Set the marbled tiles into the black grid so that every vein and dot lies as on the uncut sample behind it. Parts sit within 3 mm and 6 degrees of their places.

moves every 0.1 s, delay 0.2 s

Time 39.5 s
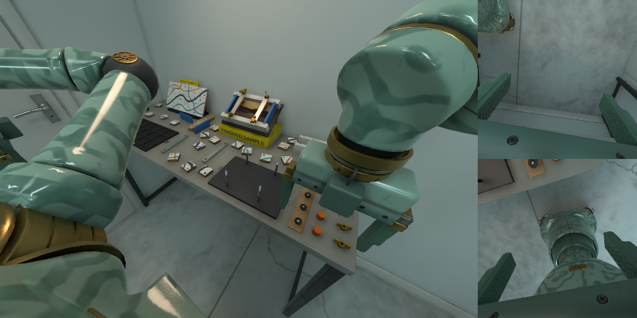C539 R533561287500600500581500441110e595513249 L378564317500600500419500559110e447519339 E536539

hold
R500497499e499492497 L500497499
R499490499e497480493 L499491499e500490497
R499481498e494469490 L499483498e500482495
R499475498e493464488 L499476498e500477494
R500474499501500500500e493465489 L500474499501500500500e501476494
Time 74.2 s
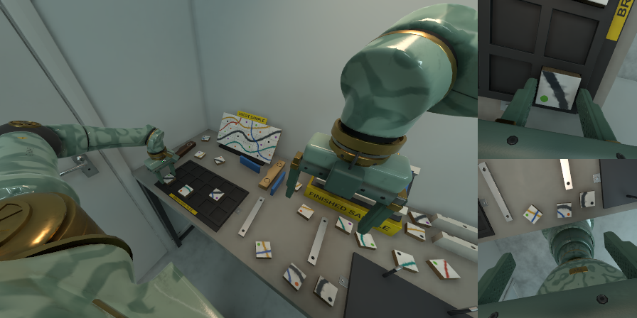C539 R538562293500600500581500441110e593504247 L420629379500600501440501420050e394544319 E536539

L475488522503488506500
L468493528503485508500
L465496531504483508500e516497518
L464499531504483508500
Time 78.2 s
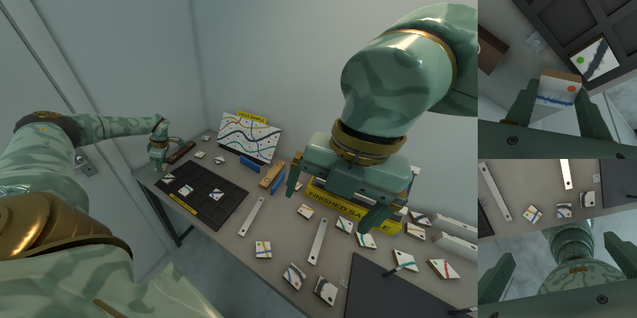C539 R538562293500600500581500441110e593504247 L414622387476597499508501400045e401542326 E536539

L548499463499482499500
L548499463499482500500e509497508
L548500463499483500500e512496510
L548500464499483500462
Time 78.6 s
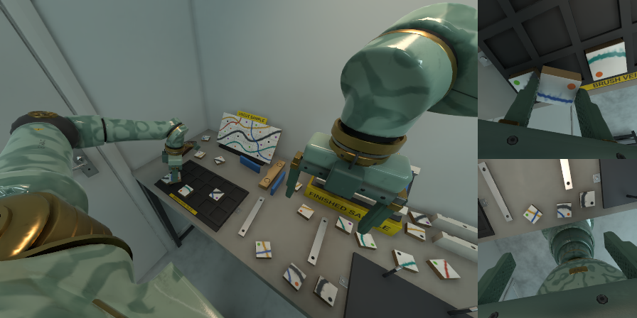C539 R538562293500600500581500441110e593504247 L437621368478597492538501407038e401541326 E536539

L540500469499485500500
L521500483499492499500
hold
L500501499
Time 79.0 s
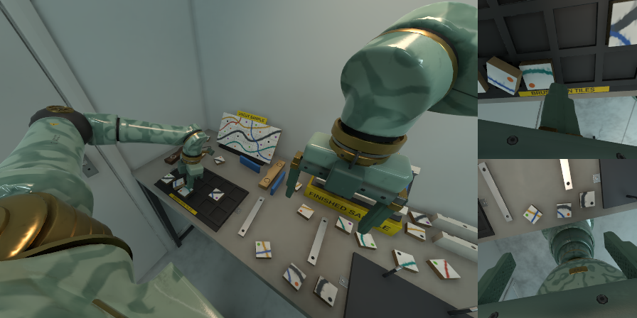C539 R538562293500600500581500441110e593504247 L453621357480597488555501416000e405540330 E536539

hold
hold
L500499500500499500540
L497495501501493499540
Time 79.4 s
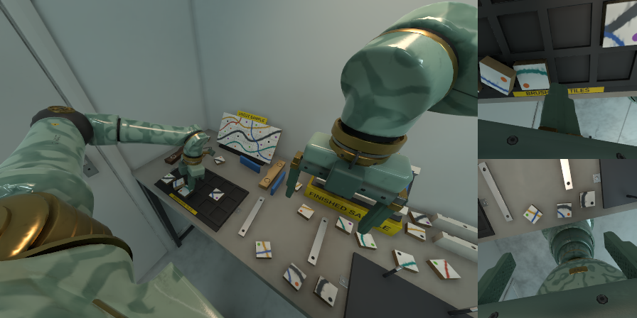C539 R538562293500600500581500441110e593504247 L453621356480597487555500417000e406541330 E536539

L493492503502486498540
L489492507503477497534
L486494511504468497500
L484497512505462497500
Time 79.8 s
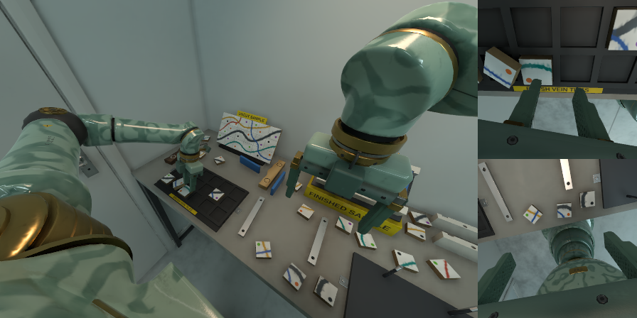C539 R538562293500600500581500441110e593504247 L451619358485598486567500426054e403541328 E536539

L482499514507459497500
L481501515507458498500
L481501515507459499500
L483503514507463501500
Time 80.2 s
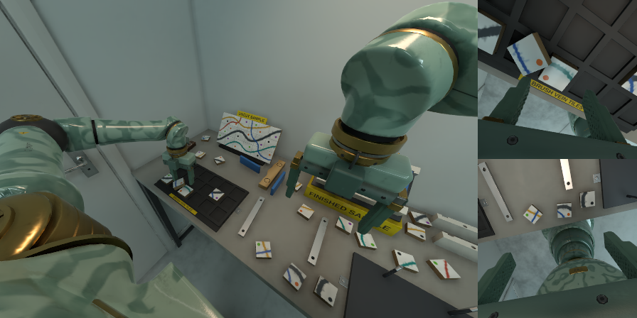C539 R538562293500600500581500441110e594504247 L443618365499600491599500485064e395542321 E536539

L484505512506468501500
L489506508504477501500
L493507504502486501500
L497505502501494501500
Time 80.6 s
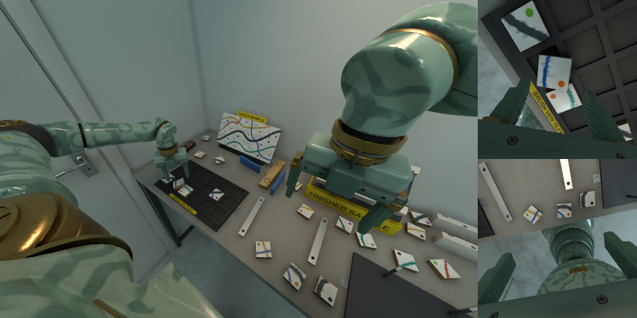C539 R538562293500600500581500441110e593504247 L436620370501600499595500532064e392543317 E536539

hold
L500499500501500500500
hold
L500499499500500500500
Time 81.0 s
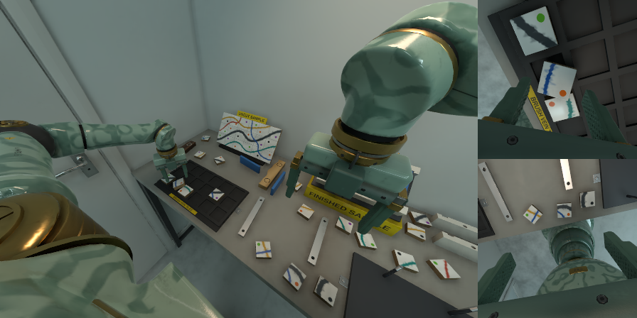C539 R538562293500600500581500441110e593504247 L435622370500600500593500538064e392543318 E536539

L500500499499500499500
L500502499497500493500
L500503499494500487500
L500503499493501485500
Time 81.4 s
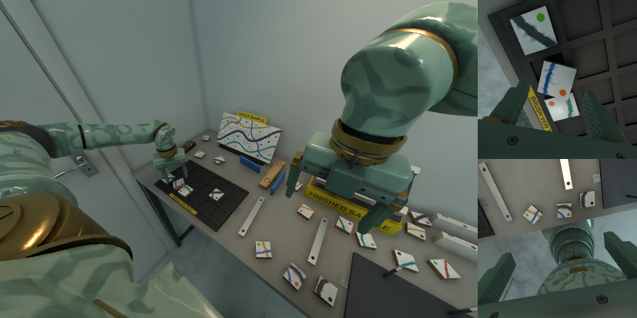C539 R538562293500600500581500441110e593504247 L435622370504600498592497538064e391543317 E536539

L500504499494501486500
L500507499496500491500
L500511500
L500512500
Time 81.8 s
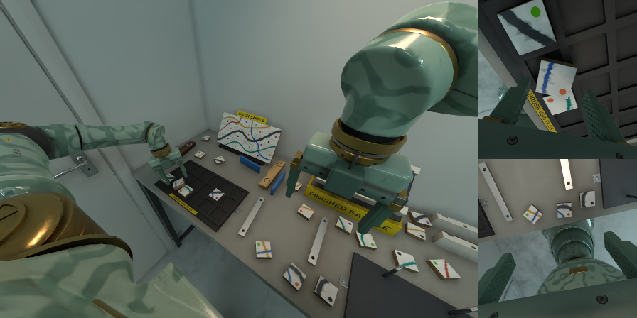C539 R538562293500600500581500441110e593504247 L435624370523597489591483538064e391543317 E536539

L500511499
L500507499
L500503500501500500471
hold
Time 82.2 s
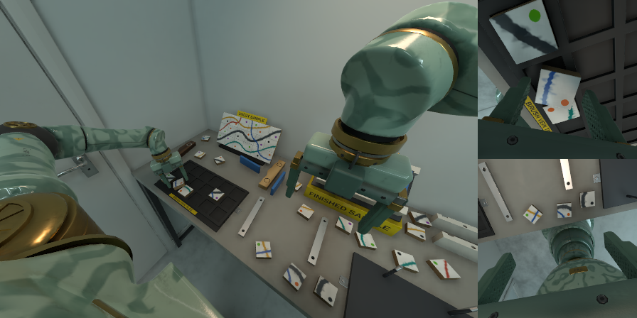C539 R538562293500600500581500441110e593504247 L435629370523597489591483538064e393544318 E536539

hold
hold
L500498500501500501490
L499492502509499504490
